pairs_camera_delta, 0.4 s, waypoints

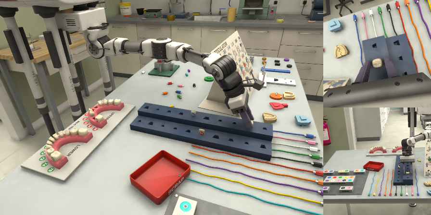R 317 49 781, 51 82 28, -38 51 -77, 39. Base. Camera 531, -5 -85 -52

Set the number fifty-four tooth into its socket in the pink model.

position x=+0 y=+0 z=+0 grip=-39 | base forward=+0 left=+0 turn_left=+0.0
